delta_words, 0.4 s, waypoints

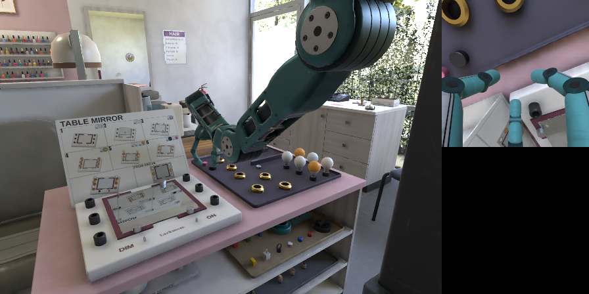R -51 342 899, 0 100 0, -40 0 -92, 50, tips 0 -33 152, 29 17 153, -29 16 152. Base. Camera 427, -1 30 95, 100 2 0

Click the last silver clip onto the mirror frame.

R right 148 down 8 away 76 close 1t500500500i500501500m500500500 B500500500
